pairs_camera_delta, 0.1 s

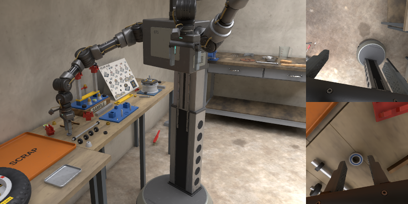R -517 170 1687, 0 94 35, -62 -27 74, 43. L 123 -147 1090, 0 94 35, -73 -24 64, 110. Base. Camera 785, 0 -94 -35

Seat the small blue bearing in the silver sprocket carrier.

R: position x=+1 y=+5 z=+2 | L: position x=+0 y=+0 z=+0 | base forward=+0 left=+0 turn_left=+0.0
